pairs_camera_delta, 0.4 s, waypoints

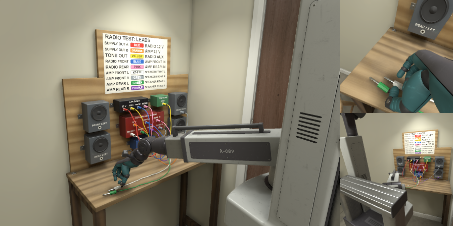R -227 304 957, -29 95 -9, -64 -13 75, 7, tips 17 29 104, 18 66 105, 6 36 87, -8 31 78, -18 32 70. Base. Camera 1419, 2 -97 -24

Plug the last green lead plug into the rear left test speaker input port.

position x=-15 y=+49 z=-3 rotation rx=-0.1 ry=+18.1 rz=+9.9 grip=+1 thumb thumb_x=+0 thumb_y=+0 thumb_z=+0 index index_x=+0 index_y=+0 index_z=+0 middle middle_x=+0 middle_y=+1 middle_z=+1 ring ring_x=+0 ring_y=+0 ring_z=-1 little little_x=+0 little_y=+0 little_z=+0
